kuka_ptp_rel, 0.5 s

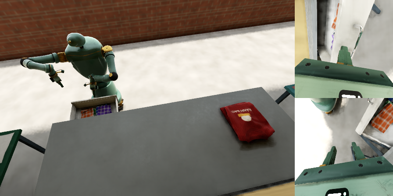R joints 138 61 -107 128 -106 110 -100, 421 -253 948, 0 -1 -100, 78 63 -1, 49. L joints 89 11 -117 123 59 -132 80, 465 21 754, 82 -2 -57, -57 -3 -82, 0. Torso joints 184. Base. Camera 1545 491 1955, -62 6 -78, 15 99 -4

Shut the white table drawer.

L: PTP_REL {A1 0.77, A2 -0.01, A3 -0.82, A4 -1.98, A5 -2.84, A6 3.34, A7 -1.75}
